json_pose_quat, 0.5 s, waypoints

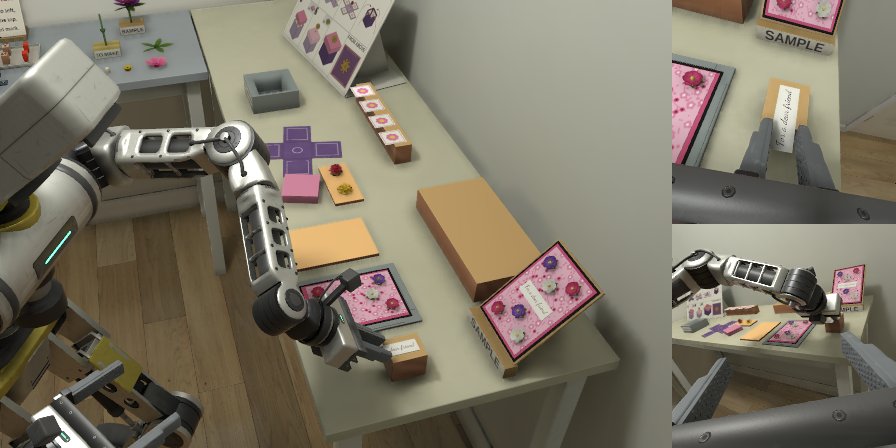R 334 -200 180, 48 87 -7, 87 -49 -2, 110. L 611 41 64, 66 36 -66, 48 -88 0, 24. Base. Camera 692 -668 929, -16 74 -65, 98 21 0
{"right": {"position": [0.334, -0.200, 0.180], "rotation": [0.353, -0.635, -0.363, -0.583], "gripper": 0.110}, "left": {"position": [0.611, 0.041, 0.064], "rotation": [0.102, -0.883, -0.223, -0.400], "gripper": 0.024}, "base": [0.000, 0.000, 0.000]}

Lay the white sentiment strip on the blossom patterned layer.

{"right": {"position": [0.334, -0.200, 0.179]}, "left": {"position": [0.609, 0.042, 0.086], "rotation": [0.089, -0.890, -0.192, -0.403], "gripper": 0.023}}
